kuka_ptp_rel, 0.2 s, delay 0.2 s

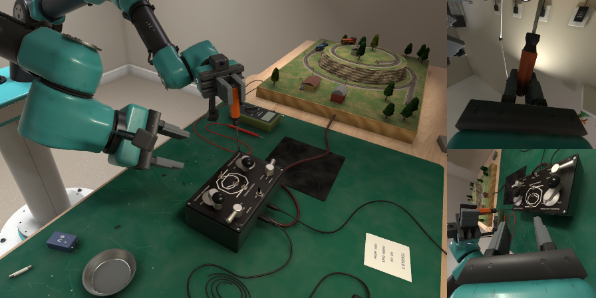R joints -1 64 37 37 47 156, 927 -156 147, 56 66 -50, 25 -71 -66, 44. L joints -11 65 62 -47 -35 15, 956 2 202, 79 -61 2, 60 79 10, 17. Camera 1196 -489 465, -37 71 -60, 87 49 4

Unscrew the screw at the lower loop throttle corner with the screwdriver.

L: PTP_REL {A1 -1.61, A2 0.05, A3 -1.33, A4 13.67, A5 1.09, A6 -10.45}
L: GRIP(0.0)
